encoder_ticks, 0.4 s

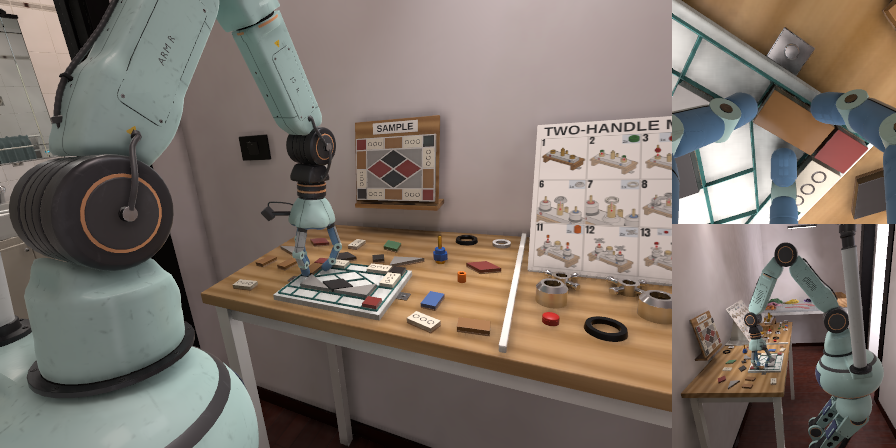R joints 3 22 123 11 32 -15, 364 6 32, -8 9 -99, 100 7 -7, 39, tips 0 -27 147, 24 14 147, -24 13 147. Torso joints 275. Base. Camera -230 -426 348, 81 49 -30, 49 -87 -11
2076,2304,3450,2169,2408,1873,39,0,-27,147,24,14,147,-24,13,147,275,0,0,2048

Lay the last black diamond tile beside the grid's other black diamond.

2074,2291,3422,2151,2441,1978,64,0,-40,147,35,20,147,-35,20,147,275,0,0,2048
